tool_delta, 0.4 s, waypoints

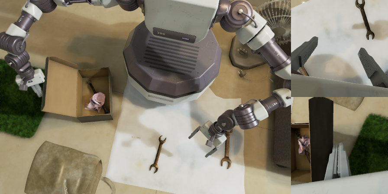R -510 1013 433, 14 91 -39, -94 0 -34, 0. L 265 1088 205, -36 88 -30, -63 0 77, 104. Camera 1233, 0 92 39, 100 0 0

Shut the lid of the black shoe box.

R527441476501500498500 L500500500
